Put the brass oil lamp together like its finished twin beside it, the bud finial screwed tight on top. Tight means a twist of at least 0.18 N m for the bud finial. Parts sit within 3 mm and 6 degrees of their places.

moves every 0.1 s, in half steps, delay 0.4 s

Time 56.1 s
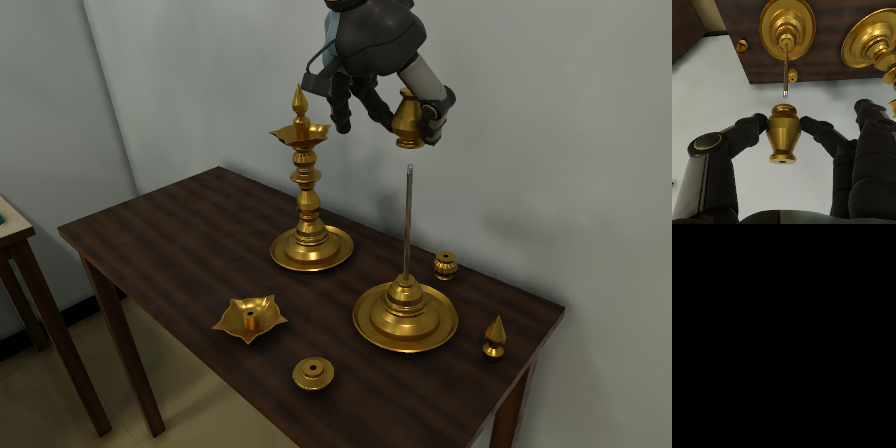C530 R521542393537588531436500577041t500466675i530600675m500530678r470608671e447378351

R502508501
R500508500
R500510500
R499510502
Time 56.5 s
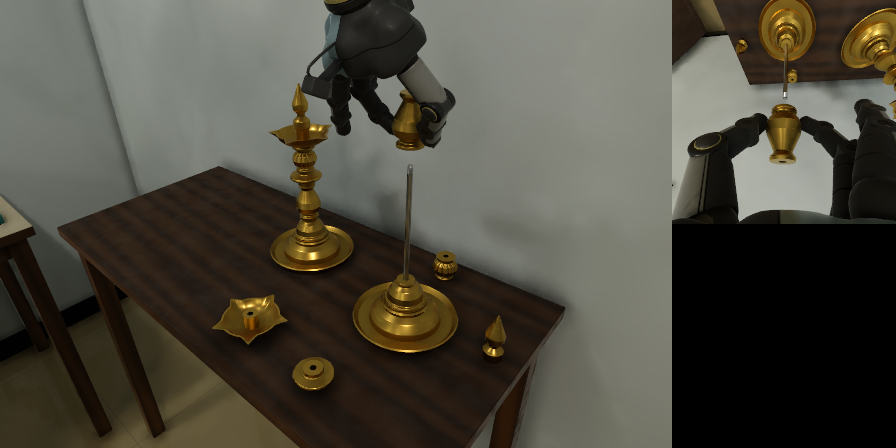C530 R521543394537588531436500577041t500466675i530600675m500530678r470608671e447379352

R500508500
R500508500498500499500
R500508500
R500508500
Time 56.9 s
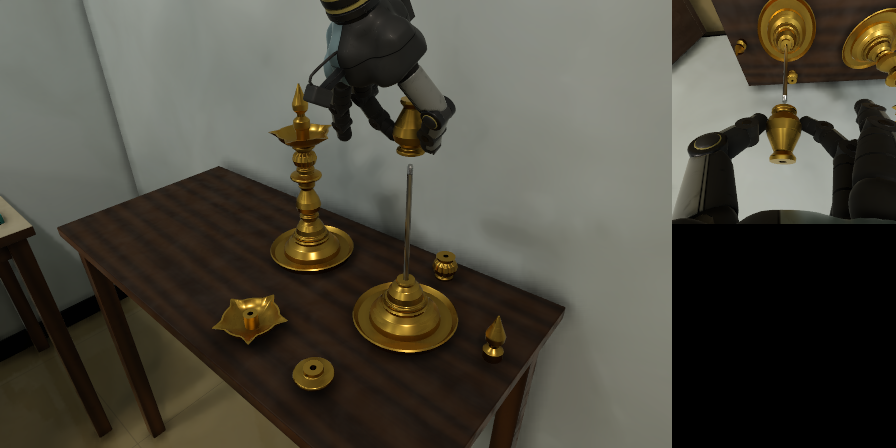C530 R521545394537588531436500577041t500466675i530600675m500530678r470608671e449381355

R501508498
R501506498
R499506502
R497504501
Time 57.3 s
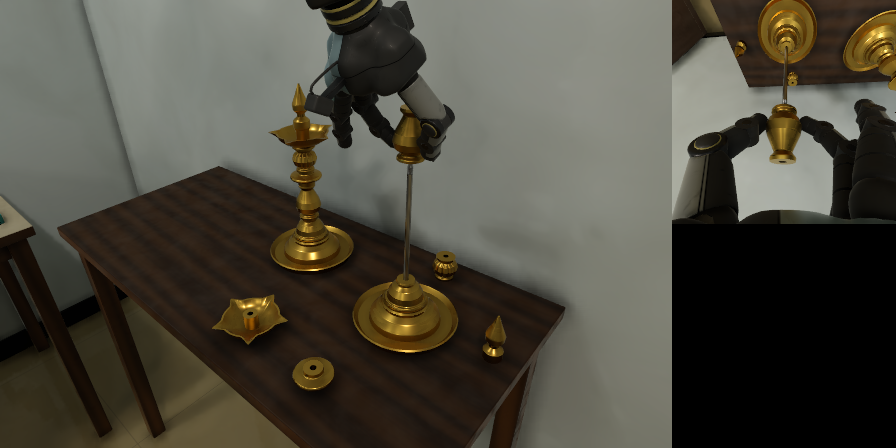C530 R522547394537588530436501577041t500466675i530600675m500530678r470608671e449382357

R498502499
R501502498
R500504500
R500504500
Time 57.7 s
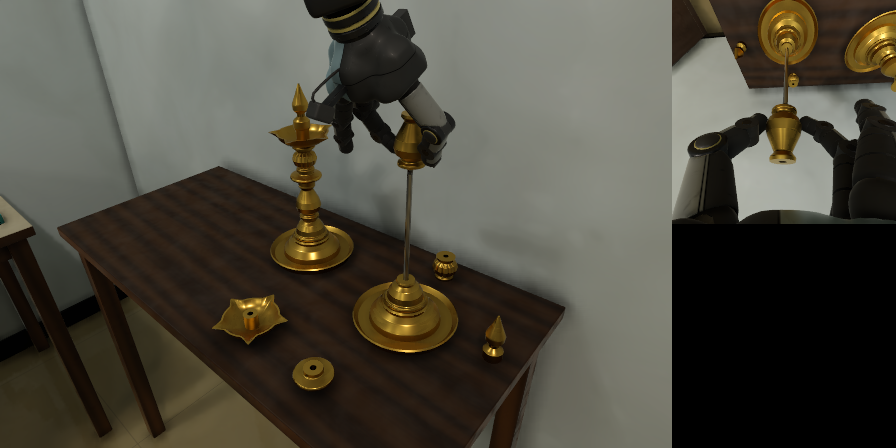C530 R522550394537588530436501577041t500466675i530600675m500530678r470608671e450384360

R498504499
Re508502490
hold
hold
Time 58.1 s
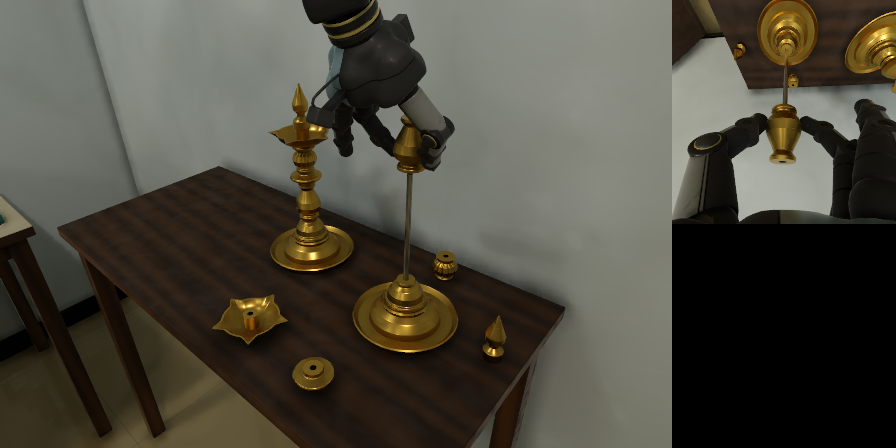C530 R522551394537588530436501577041t500466675i530600675m500530678r470608671e451384361

hold
hold
hold
R501506498
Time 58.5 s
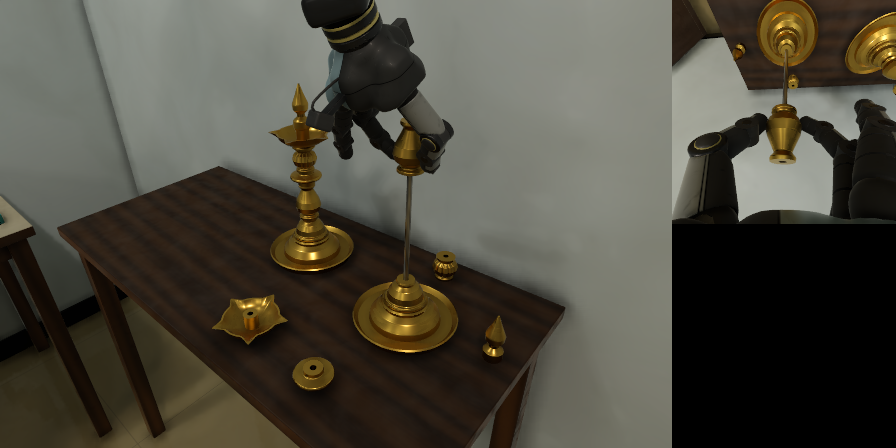C530 R522552394537588530436501577041t500466675i530600675m500530678r470608671e452385360

R500520500
R500542500
R500560500
R498576499
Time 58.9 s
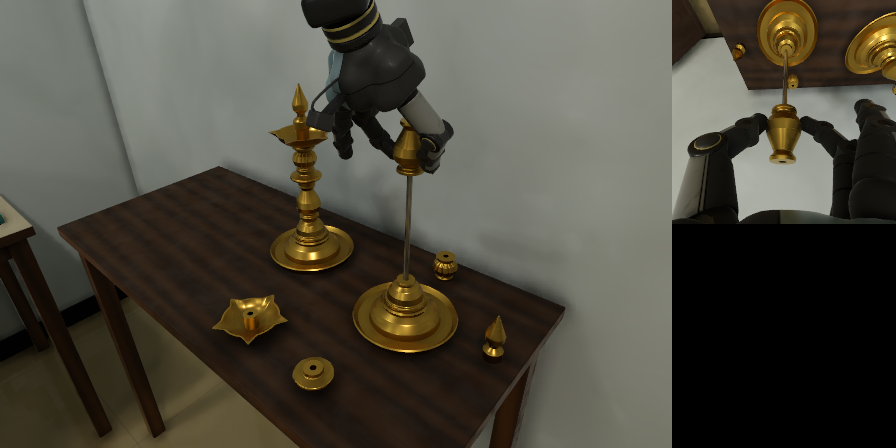C530 R522552394537588530436501577041t500466675i530600675m500530678r470608671e452385360

R498584499500500500500
R501588498
R501588498
R498584499
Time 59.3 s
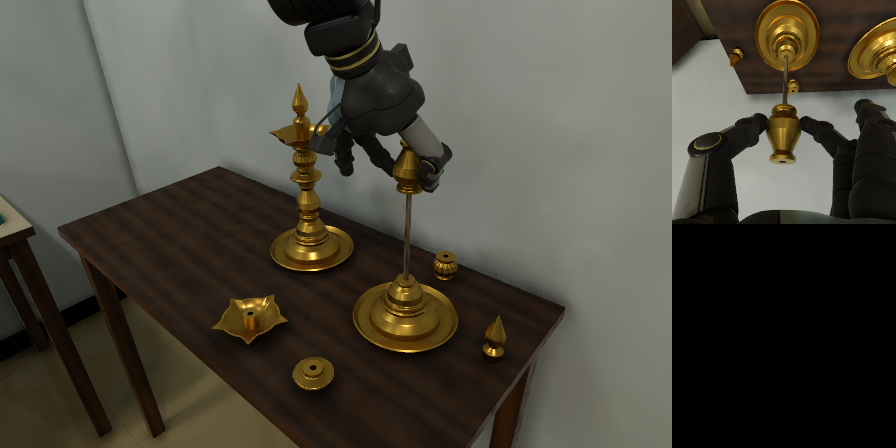C530 R522562394537588530436501577041t500466675i530600675m500530678r470608671e458395370

R500578500
R500564500
R499550497
R499532497
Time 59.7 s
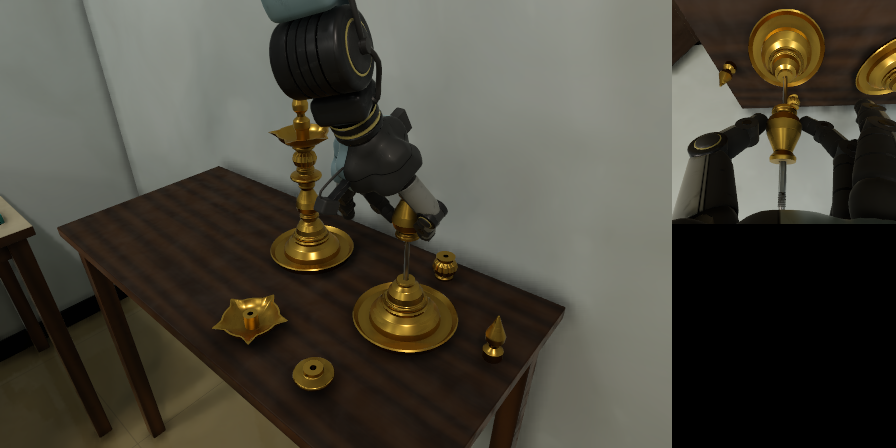C530 R522582394537588530436500577041t500467675i530600675m500530678r470608671e466412381

R500518500
R500506500
hold
hold
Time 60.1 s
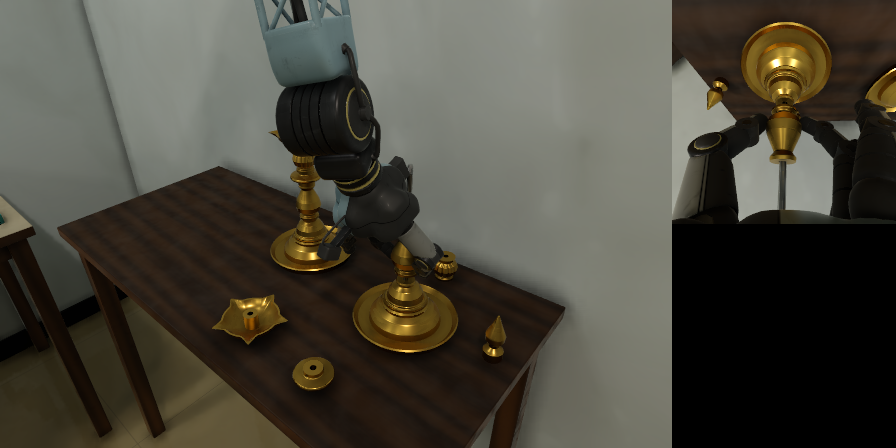C530 R522596394537588530436500577041t500466675i530600675m500530678r470608671e470423387

R500502500t500516496i500499500m500475492
Rt500505499m500491498
Rt500499500i500501500m500500501
Ri500501500m500501500
Rt500499500
R498500499t500499500m500500499
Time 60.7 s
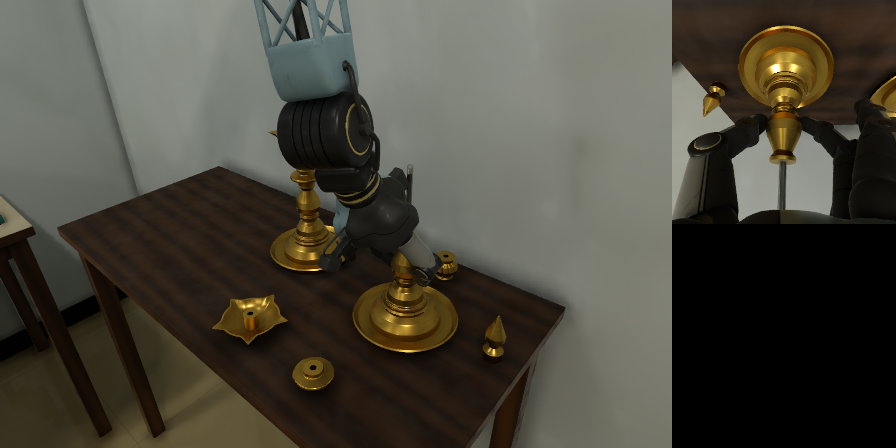C530 R522597394537588530436500577042t500466675i530599675m500531678r470608671e471424387

R492494493t500497500m500502500
R484486485t500493500i500508495m500508500r500506496
R467476474t500489500i500513492m500513500r500507495
R452470464t500489500i500514491
R440474455t500493500i500513491m500507500r500511491
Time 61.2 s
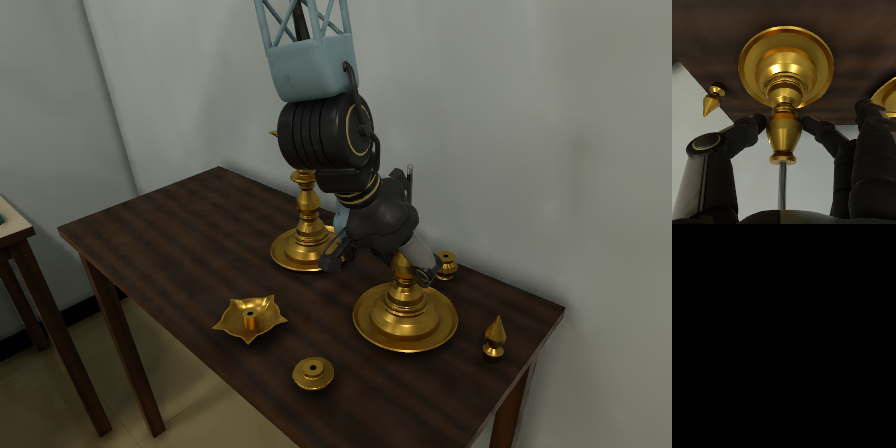C530 R521597394537588530436501577045t500464675i530600675m500533678r470608671e471424387

R441482453i500511492
R453492462500506500500i500509492r500509492
R462498472499512502500i500507494r500509492
R463502474499522504500
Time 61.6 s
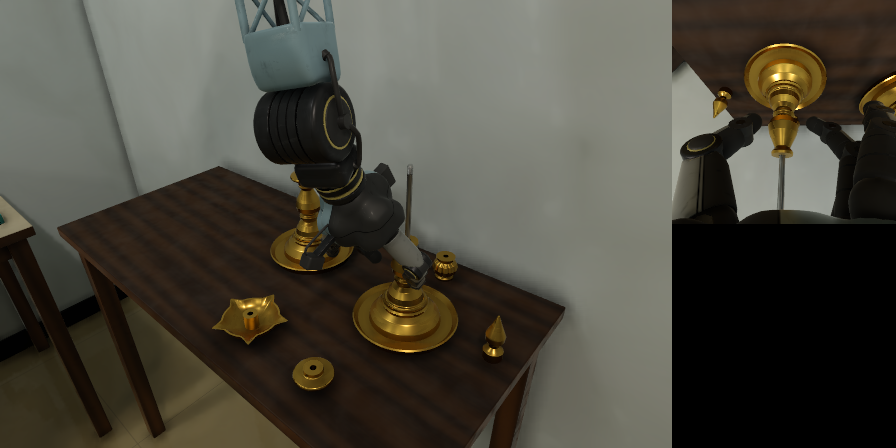C530 R513592388537588530436501577066t500455675i530612667m500544678r470613667e467418387

R464504473499530504500r500508493
R465506475497534503500r500505496
R464508477497536503500
R466510478499536504500r500500499
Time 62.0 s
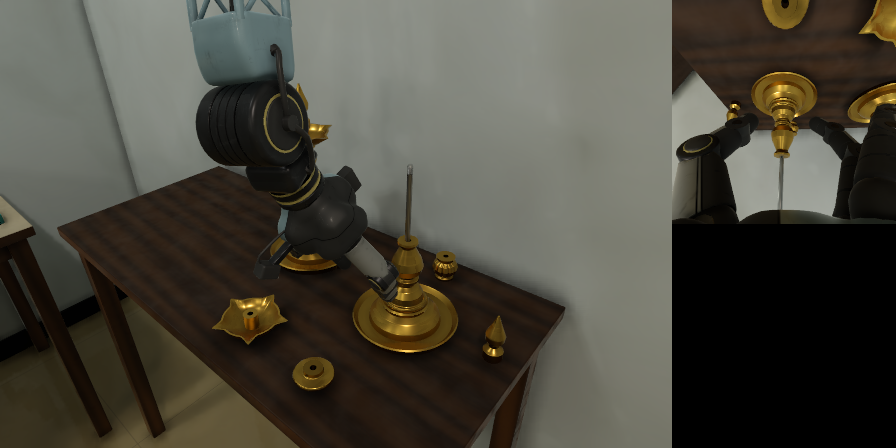C530 R503590380538588528441500581069t500453675i530620661m500545678r470620661e465417389

R469514479499536504500
R473516481499538504500
R471518482499538504500r500501500
R471520480499536504500
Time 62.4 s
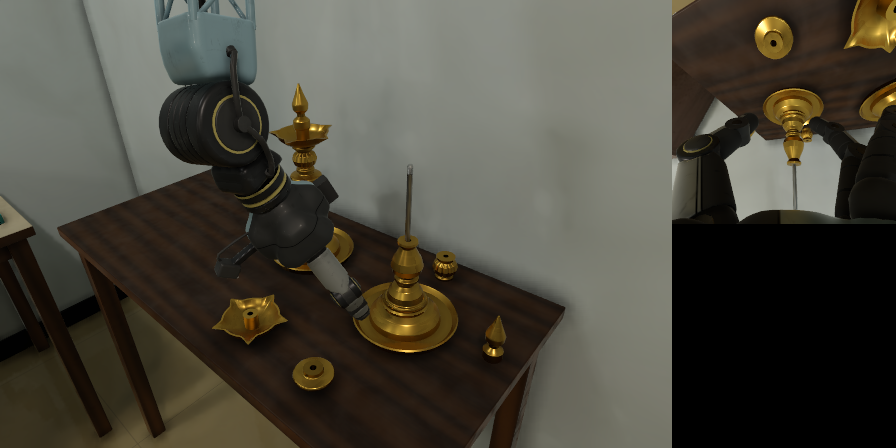C530 R495592374542589516464500593069t500453675i530624657m500545678r470625657e460419394

R473524481499536504500
R477528482499534504500
R479532483500532504500
R482532484501526503500
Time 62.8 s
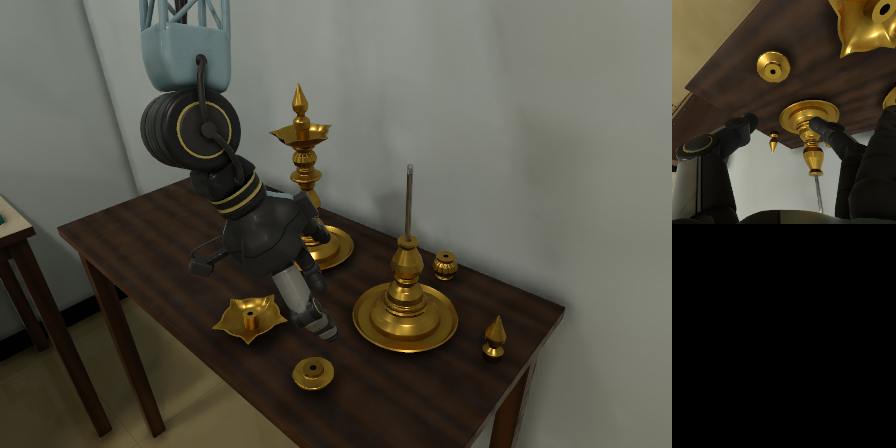C530 R489595370542591504491500600069t500453675i530624657m500545678r470625656e458422400

R488532487499518502500
R493528491499508502500
R498520495
R501510496500500500500
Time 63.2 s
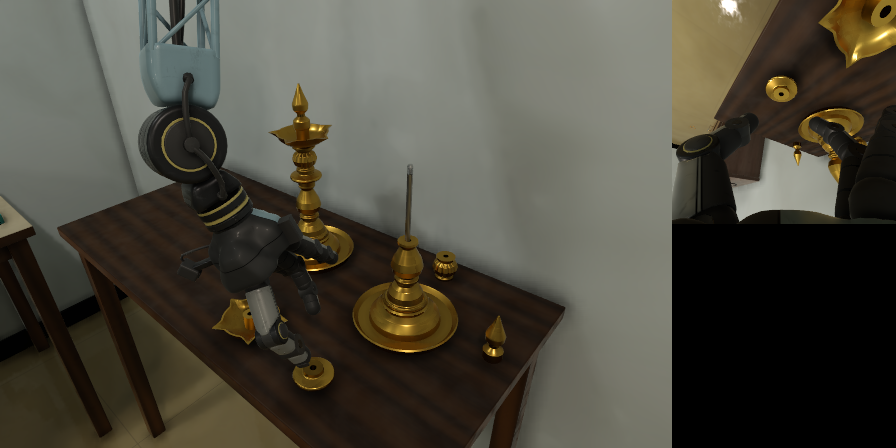C530 R484602366539592494517500599069t500453675i530624657m500545678r470625657e458428404

hold
hold
hold
R502506501
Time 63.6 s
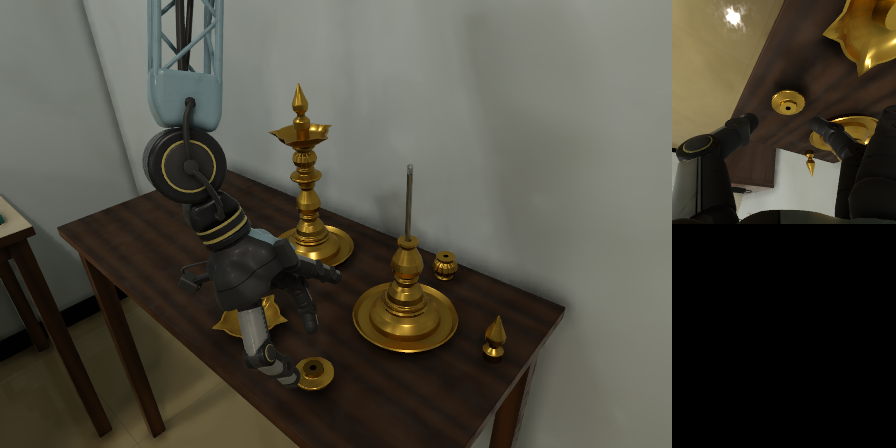C530 R483607364538592491522500597069t500453675i530624657m500545678r470625657e460433405

R505516504
R509532506
R510542506
R509542504502500501500
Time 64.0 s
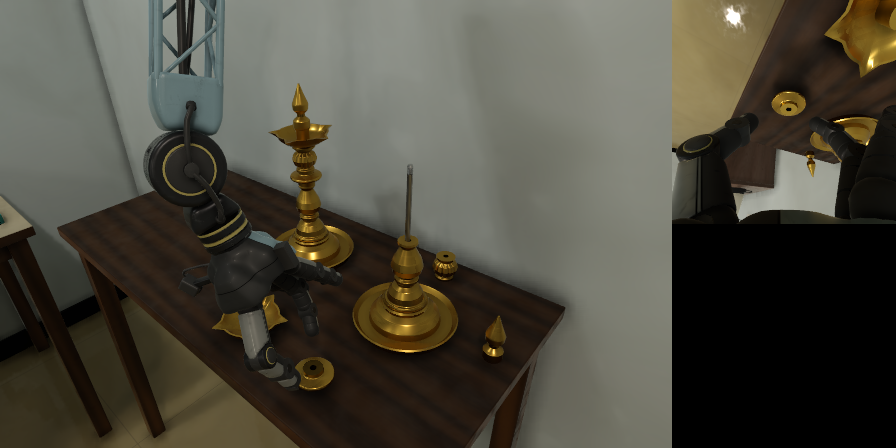C530 R483607364538592491522500597069t500453675i530624657m500545678r470625657e460433405

R507536503
R504526500
R502516501
R500506500
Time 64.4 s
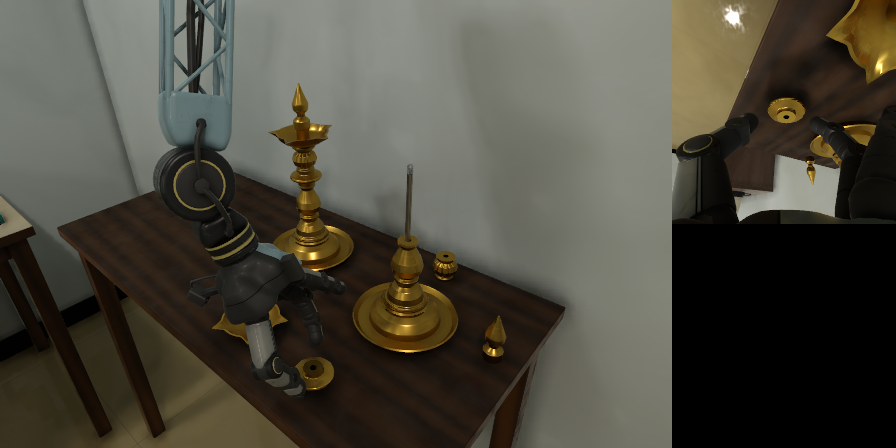C530 R485615365538592491522500597069t500453675i530624657m500545678r470625657e463442407

hold
hold
Rt500499501
Rt500501501m500498500
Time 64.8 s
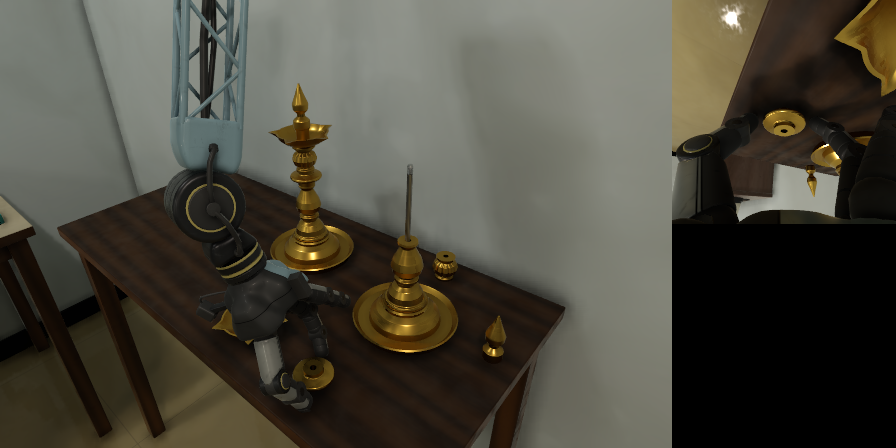C530 R485620365538592491522500597069t500453675i530624657m500545678r470625657e464446407

R497502501t500505500m500495500
Rt500505500
R497502501t500505500m500495500
Rt500505500m500495500
Rt500505500m500495500
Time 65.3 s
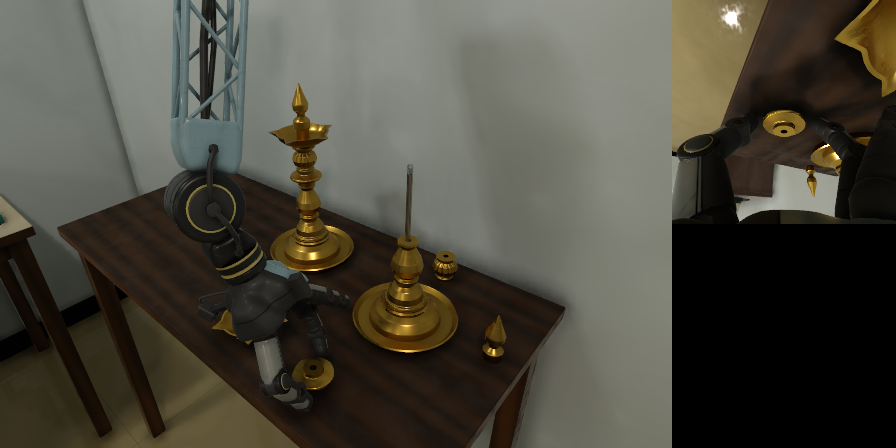C530 R485619365538592491522500597068t500453676i530624657m500544678r470625657e464446407

Rt500505500m500499500
Rt500505500m500501500
Rt500505500
Rt500505500
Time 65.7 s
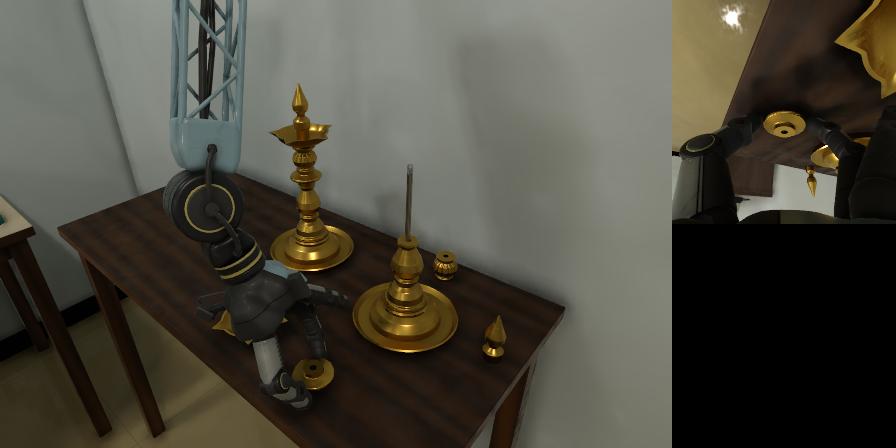C530 R485619365538592491522500597060t500457676i530624657m500539678r470625657e464446407

Rt500501500m500499500
Rt500508499i500499501m500487498r500498502
Rt500516496i500495504m500475494r500495505
R501496503t500523494i500491507m500467490r500492507
R501490503i500492507m500470490r500492507
R501474503t500524494i500492506m500468490r500492506
R500458506i500492506r500491506
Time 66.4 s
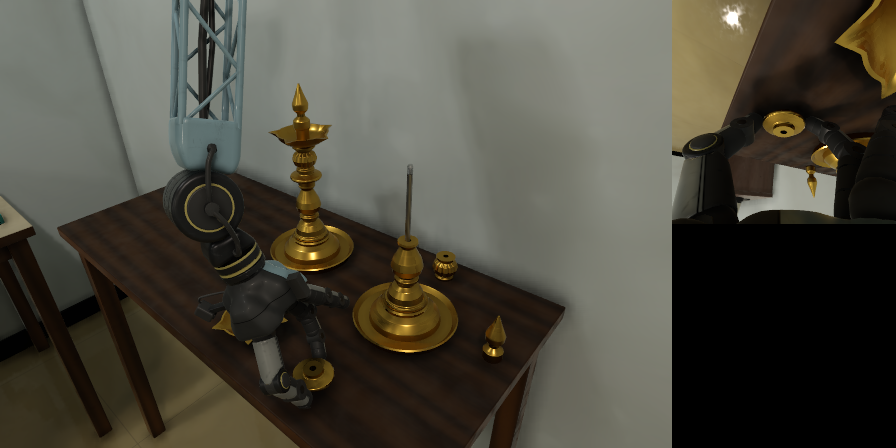C530 R485619365538592491522500597054t500459676i530623658m500537678r470623658e464446407

R502436516500498500500i500492505r500493505
R506418524500494500500i500492505r500492505
R507406531500490500500i500492505r500492505
R509402536500486500500i500492505
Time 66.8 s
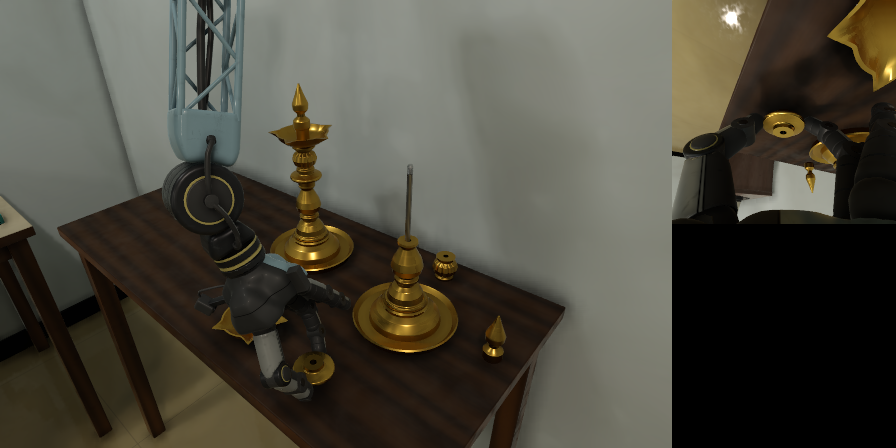C530 R485616366538592492522500597052t500461676i530614666m500536678r470614666e463443407

R508402540498482499500i500493504r500494503
R509402538498480499500
R509400538500480500500i500498501r500496502
R512400535500480500500i500498500r500496502
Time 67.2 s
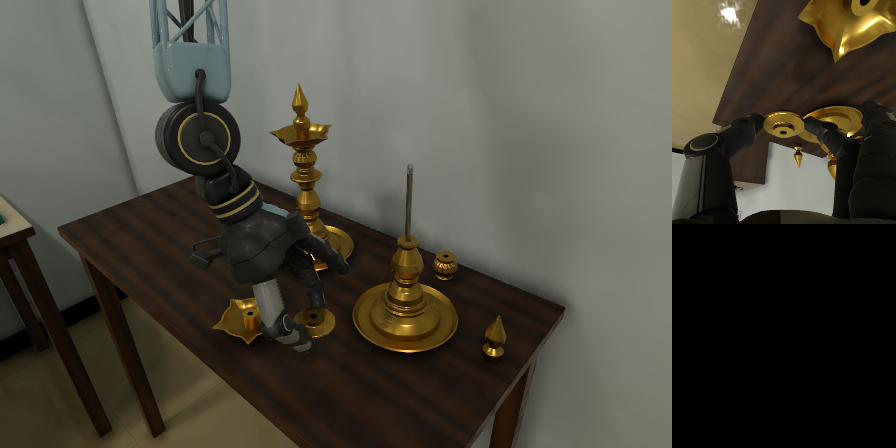C530 R487595373538592495515499599052t500461676i530604673m500536678r470604672e452419403

R515402534500478500500
R517402533500478500500
R527404530500478500500i500497501r500498501
R538408528500480500500
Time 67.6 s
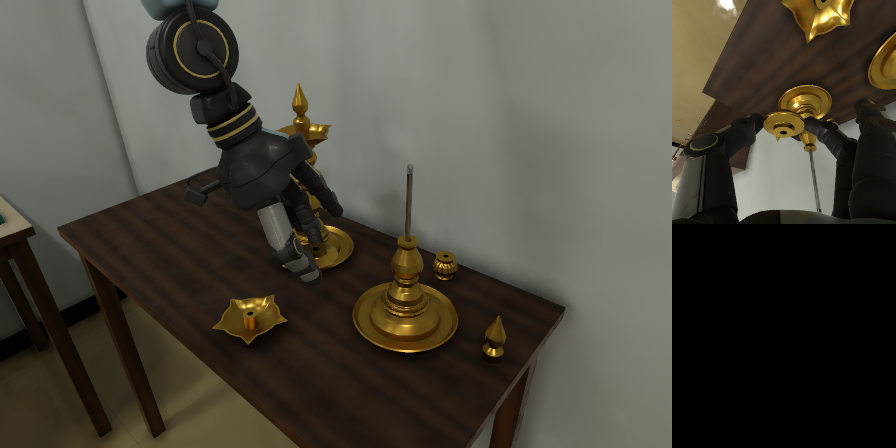C530 R488577380539592500502500600052t500461676i530599675m500536678r470600674e441403397

R554424526500482500500
R570444524501482498500
R584468521501484498500
R588484518500486500500
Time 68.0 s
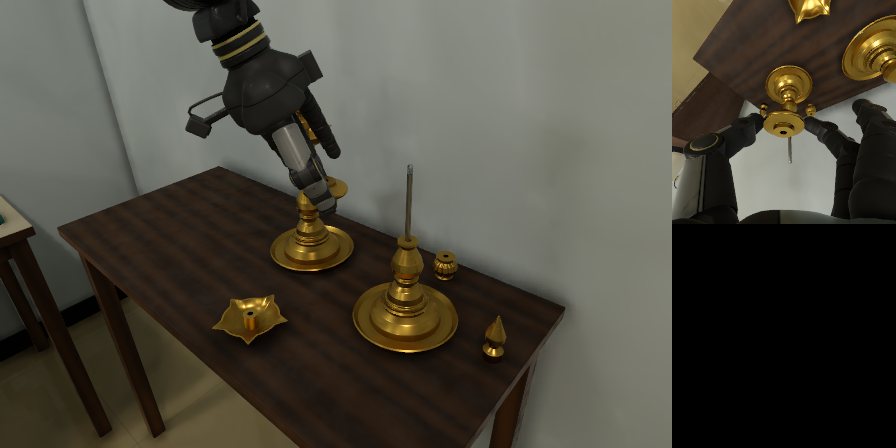C530 R494553388538592507483500599052t500461676i530596675m500536678r470597676e428381379

R578496516500492500500
R562500512501496498500
R538502507
R522502504
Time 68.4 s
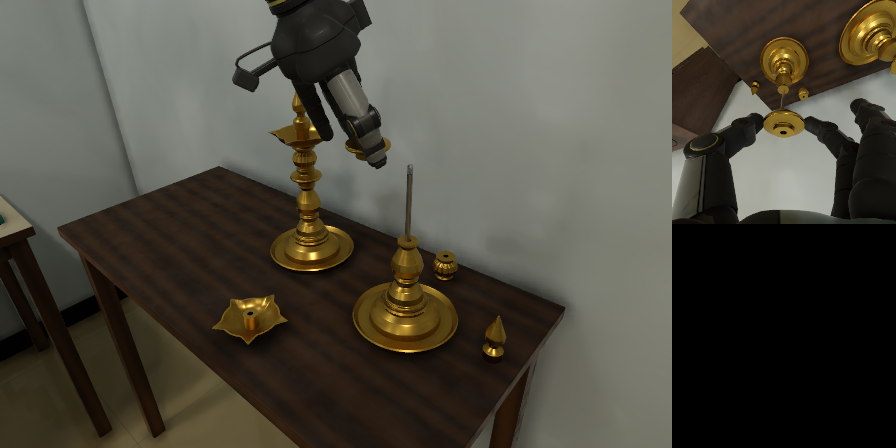C530 R511545392537592511471500596052t500461676i530595676m500536678r470596676e435378368

R512498503
hold
R498498499
hold
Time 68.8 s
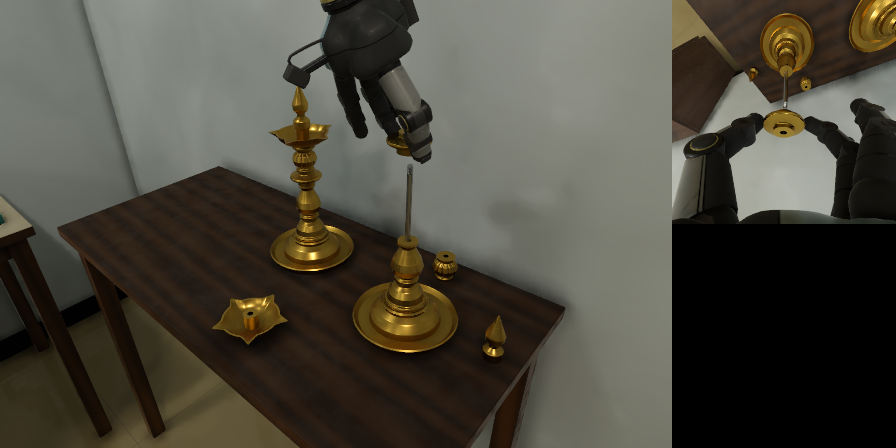C530 R521546394537592511469501595052t500461676i530595676m500536678r470596676e442381366

hold
R498502499
R498508499
R498510499
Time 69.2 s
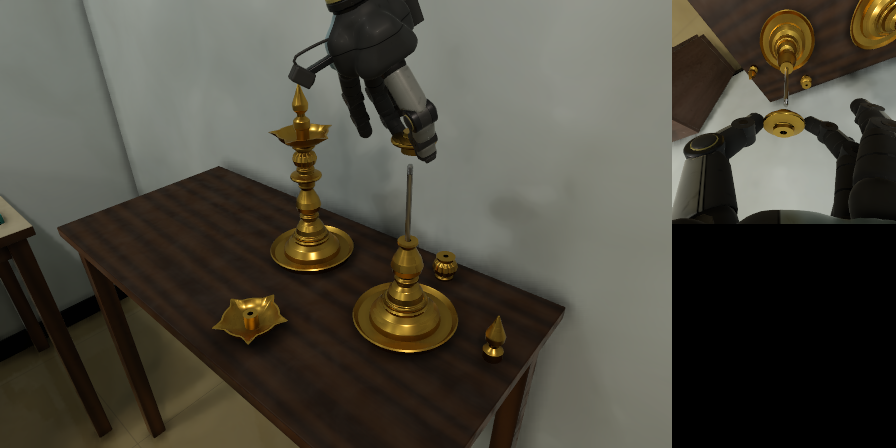C530 R521546394538592512469500595052t500461676i530595676m500536678r470596676e442381366

R497510501
R498508499501498503500
R498508499
R501508498
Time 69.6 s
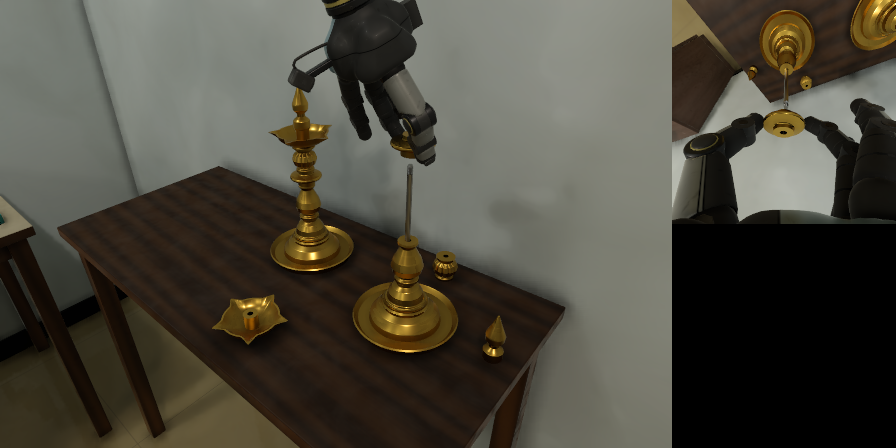C530 R521547394538592512469500595052t500461676i530595676m500536678r470596676e443382367

R498510499
R497506501
R500504500
R501504498
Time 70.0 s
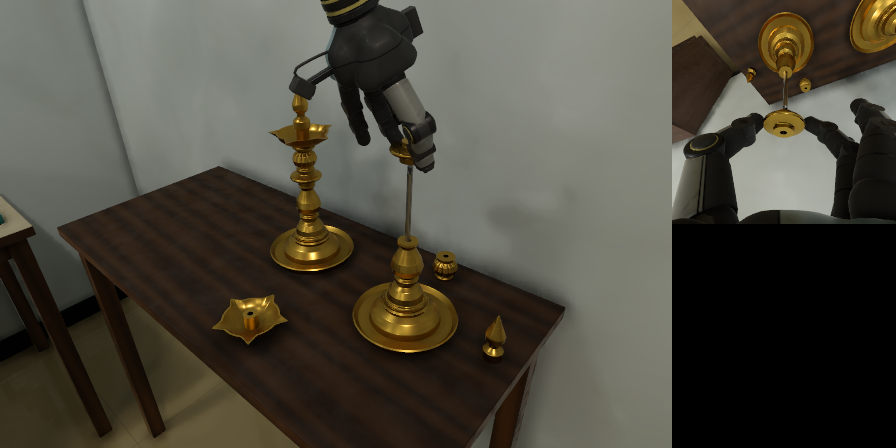C530 R521550394536592512469500595052t500461676i530595676m500536678r470596676e445383366

R500504500
R500504500
R500504500
R500504500
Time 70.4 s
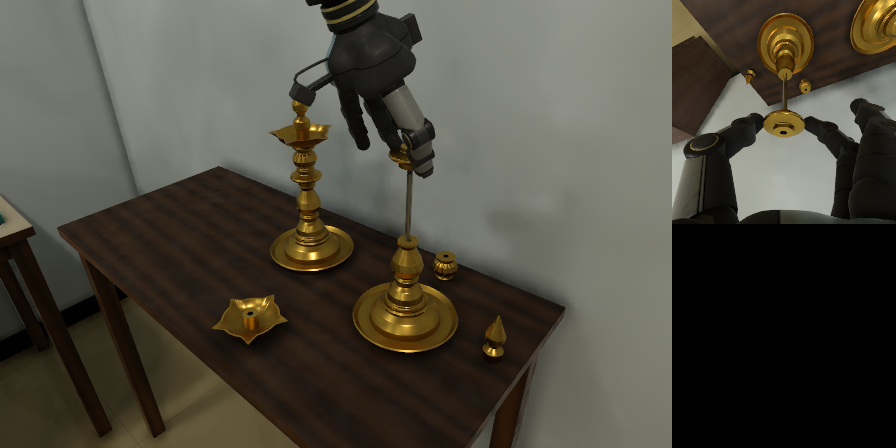C530 R521551395536592512469500595052t500461676i530595676m500536678r470596676e446384367

R500504500
hold
hold
R498498499
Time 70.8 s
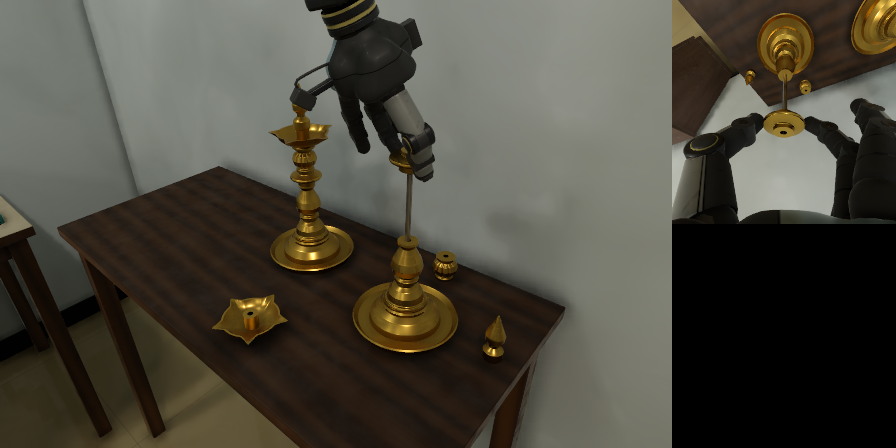C530 R521553395536592513469500595052t500461676i530595676m500536678r470596676e447385368

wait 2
R501506498
R501516498
R500532500
R500546500
R500560500
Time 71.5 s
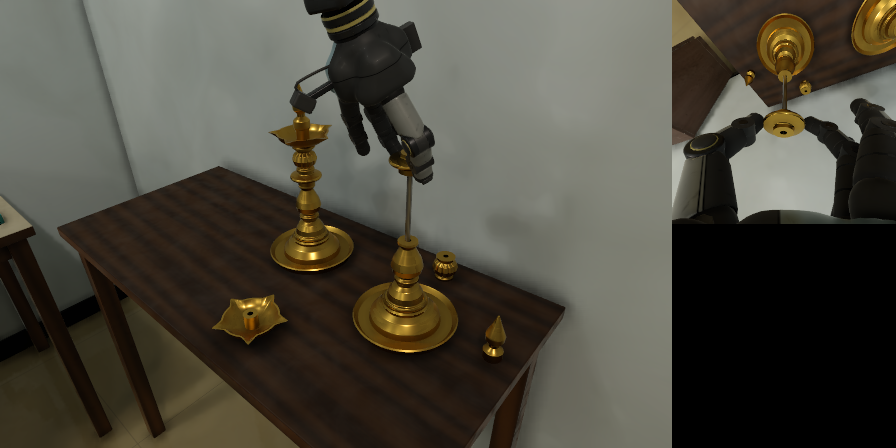C530 R521553395536592513469500595052t500461676i530595676m500536678r470596676e448386368

R500570500e539552531
R499570497e538554528
R499562497e533548526
R498548499e526540521
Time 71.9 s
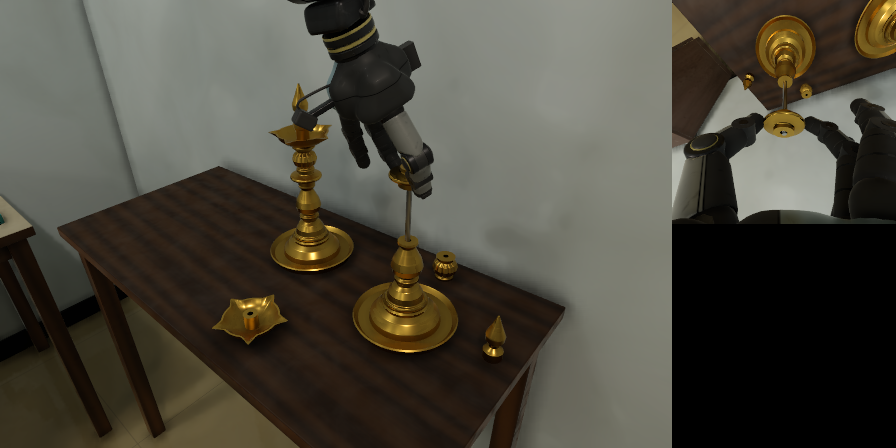C530 R521562395536592512469500595052t500461676i530595676m500537678r470596676e453393373

R500536500e519532516
R500524500e513522510
R498514499e507512505
Re504506501
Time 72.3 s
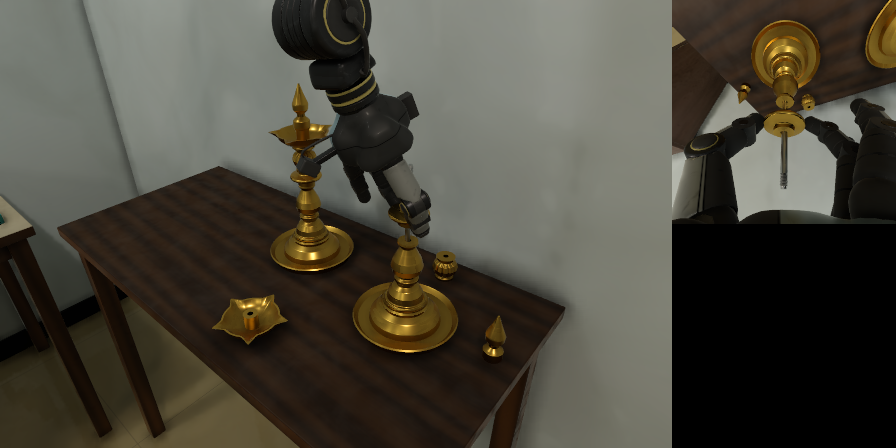C530 R521576395536592512469500595052t500461676i530595676m500537678r470596676e460403379

hold
hold
hold
R501504498t500517496m500474493r500499500
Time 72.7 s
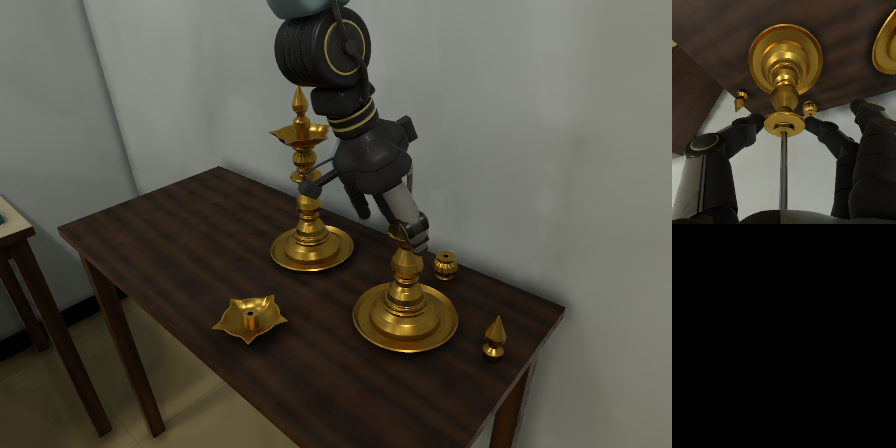C530 R521581395537592512469500595052t500462676i530595676m500537678r470596676e462406381

Rt500506499m500491498
Rt500499500m500500501r500501500
Rm500501500r500501500
Rt500499500
Rt500499500
R498490499t500496500m500502500
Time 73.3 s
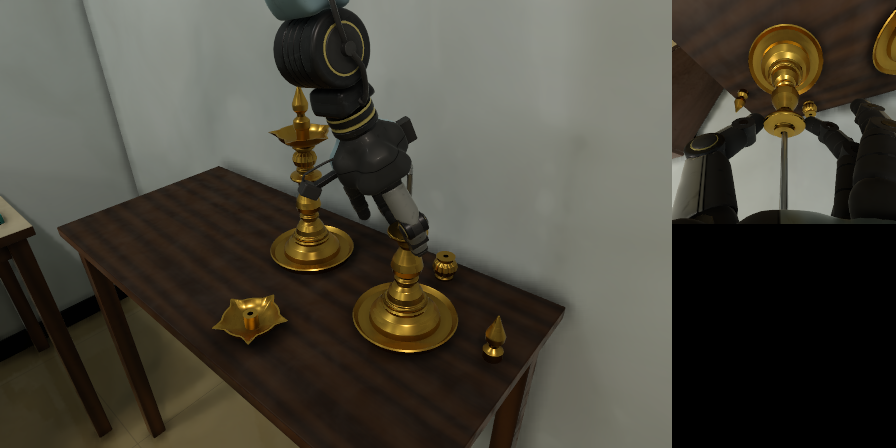C530 R521581394537592512469500595054t500461676i530595676m500539678r470596676e462406381

R496476499t500492500i500510495m500506500r500509495
R506456502t500491500i500517491m500508500r500516491
R519440507t500494500i500517491m500505500r500520487
R535436516i500516489r500518487
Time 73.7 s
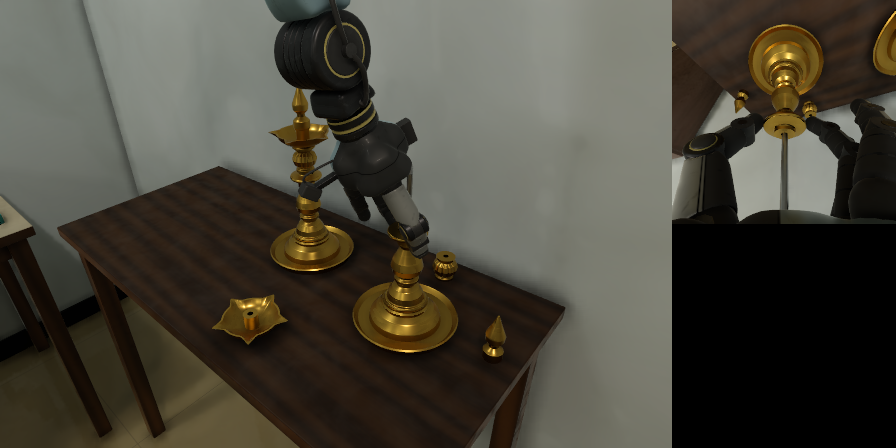C530 R521581394536592512469500595057t500459676i530595676m500540678r470597676e462406381

R547442523i500514489r500513490
R549458528499494502500i500511491m500499500r500509493
R548472530499486502500i500508494
R548484530499478502500r500502498
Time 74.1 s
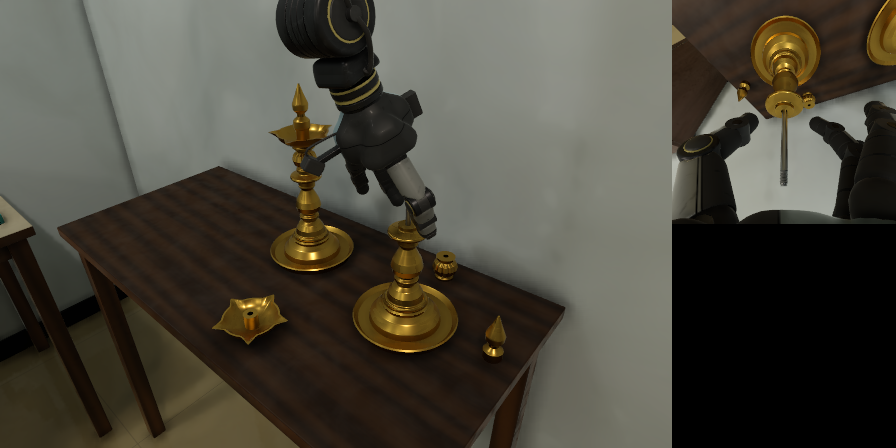C530 R523571395537592513468500595070t500452676i530611668m500546678r470613667e459400377

R551492533500470504500
R551502533500466504500
R548508532499464504500r500503498
R539516531499464504500
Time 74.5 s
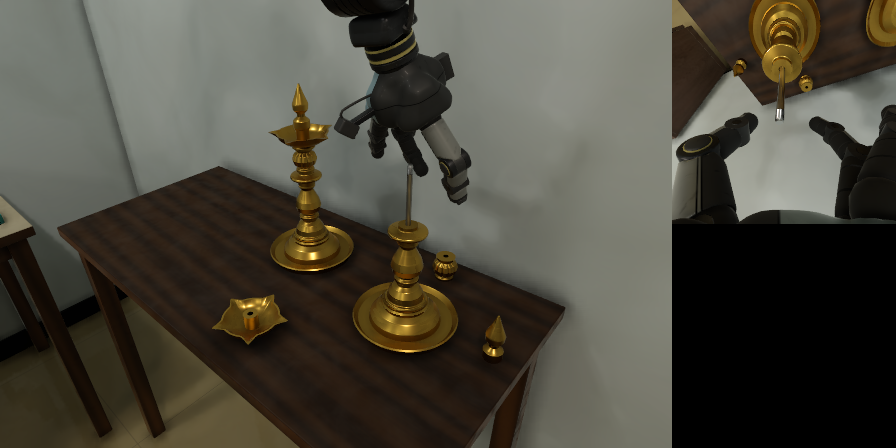C530 R534563402535593514462500592070t500452676i530624657m500546678r470624658e459396370

R535520531500464504500r500502498
R532528528500464504500
R526534526499464504500e554560457
R516540524497464503500
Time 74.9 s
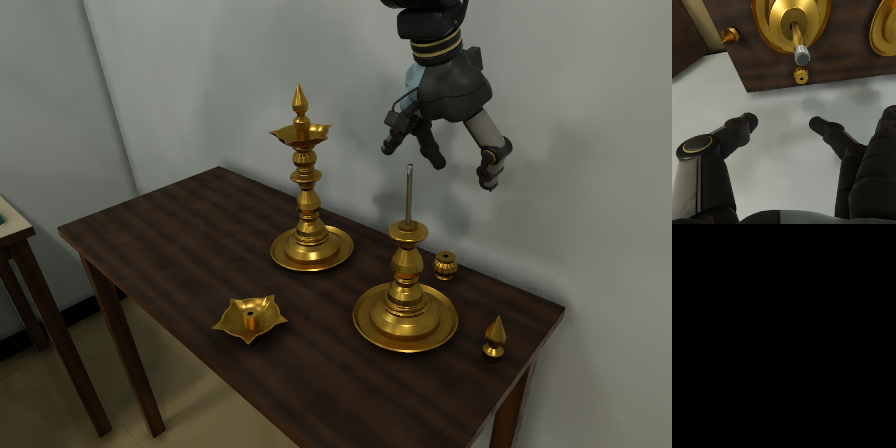C530 R545564410526594521437500578070t500452676i530625657m500546678r470624658e475404354

R508542518497464503500
R500546511499466504500
R491550505499466504500
R483552504497464501500
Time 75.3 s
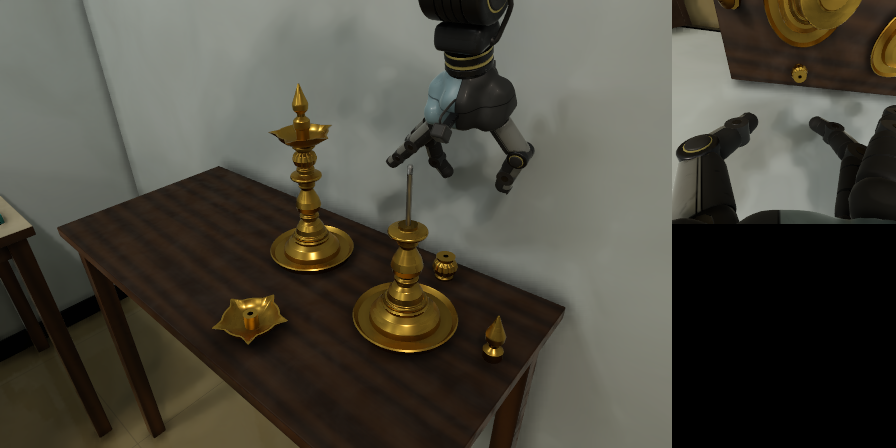C530 R550571416516595525418499558070t500452676i530625657m500545678r470625657e487417344

R479552505496464500500
R481556503496468500500
R485558505497472501500
R486560507497478501500
